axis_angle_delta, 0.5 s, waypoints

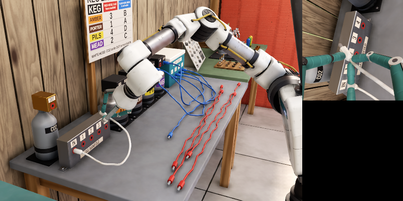R 725 23 172, 59 -43 -68, -55 40 -73, 13, tips 0 -23 200, 8 0 195, -7 0 195. Base. Camera 357 980 643, 19 -91 -37, -98 -21 0

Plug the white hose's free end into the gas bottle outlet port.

position: 7.8 6.3 3.8; rotation: -0.04 -0.10 0.99 21.7; gripper: 1.2; thumb: 0.0 0.1 0.0; index: -1.5 -0.3 -0.6; middle: 1.4 -0.4 -0.6
base: 0.0 0.0 0.0
